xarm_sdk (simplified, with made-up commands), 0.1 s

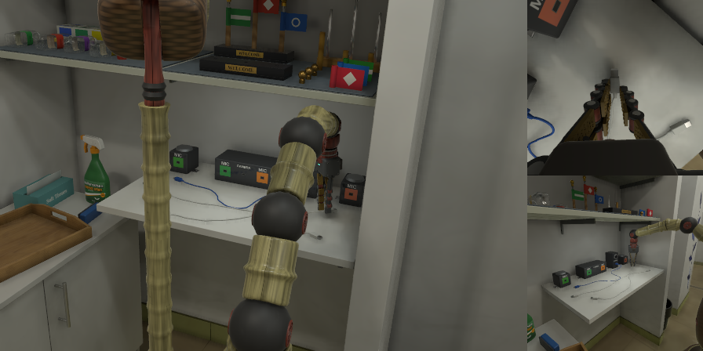R 745 -183 40, 2 -8 -100, -94 -33 1, 15. Base. Camera -861 -11 770, 93 2 -37, 4 -100 5
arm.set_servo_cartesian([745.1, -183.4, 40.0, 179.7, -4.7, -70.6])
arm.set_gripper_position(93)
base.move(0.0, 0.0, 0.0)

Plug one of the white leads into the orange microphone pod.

arm.set_servo_cartesian([764.3, -202.8, 42.0, 179.8, -4.6, -52.2])
arm.set_gripper_position(0)
